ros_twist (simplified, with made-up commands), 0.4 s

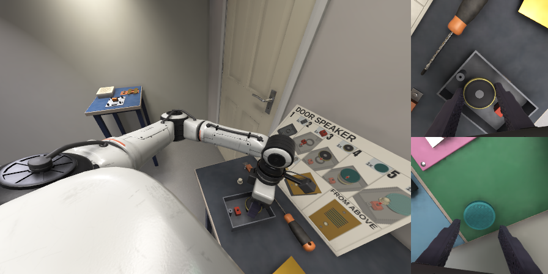R 408 -690 49, 13 -22 -97, 87 49 0, 69. L 403 115 38, -1 0 -100, -94 -35 1, 55. Base. Camera 128 63 517, 53 58 -62, 73 -68 0

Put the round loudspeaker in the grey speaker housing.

right_twist: {linear: {x: 0.000, y: 0.000, z: 0.000}, angular: {x: 0.00, y: 0.00, z: 0.00}}
right_gripper: {position: 0.069}
left_twist: {linear: {x: 0.000, y: 0.000, z: -0.016}, angular: {x: 0.00, y: 0.00, z: 0.00}}
left_gripper: {position: 0.052}
cmd_vel: {linear: {x: 0.000, y: 0.000}, angular: {z: 0.000}}
